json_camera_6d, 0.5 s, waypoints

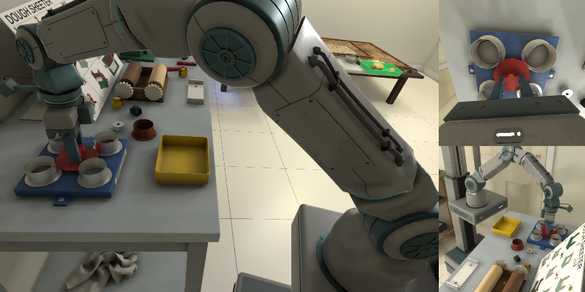R -309 11 567, -12 79 60, -22 -61 76, 30. Base. Camera 438, 11 -78 -61
{"arm": {"position": [-0.309, 0.011, 0.567], "rotation": [-0.968, 0.041, -0.247, -0.220, -0.615, 0.757], "gripper": 0.030}, "base": [0.000, 0.000, 0.000]}

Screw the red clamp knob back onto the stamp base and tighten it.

{"arm": {"position": [-0.311, 0.012, 0.570], "rotation": [-0.951, -0.264, 0.162, 0.286, -0.554, 0.782], "gripper": 0.021}, "base": [0.000, 0.000, -0.001]}
